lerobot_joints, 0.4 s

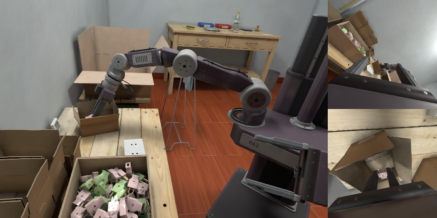R joints 62 66 39 18 53 -35, 414 -714 71, 41 -24 -88, 57 82 4, 28. L joints -3 33 136 113 86 62, 421 -69 234, 36 -93 2, -59 -21 77, 92. Torso joints 359. Camera 850 -37 552, -71 -51 -49, -62 78 8
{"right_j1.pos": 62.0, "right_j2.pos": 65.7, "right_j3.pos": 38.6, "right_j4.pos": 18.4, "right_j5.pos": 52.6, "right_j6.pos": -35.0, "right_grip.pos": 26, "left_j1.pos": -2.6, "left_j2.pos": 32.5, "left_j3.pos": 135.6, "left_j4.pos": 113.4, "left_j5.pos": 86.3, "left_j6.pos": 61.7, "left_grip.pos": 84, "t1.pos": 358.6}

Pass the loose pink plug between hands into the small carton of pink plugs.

{"right_j1.pos": 61.6, "right_j2.pos": 71.7, "right_j3.pos": 34.3, "right_j4.pos": 18.6, "right_j5.pos": 50.8, "right_j6.pos": -35.2, "right_grip.pos": 0, "left_j1.pos": -2.6, "left_j2.pos": 32.6, "left_j3.pos": 135.6, "left_j4.pos": 113.4, "left_j5.pos": 86.4, "left_j6.pos": 61.7, "left_grip.pos": 84, "t1.pos": 358.6}
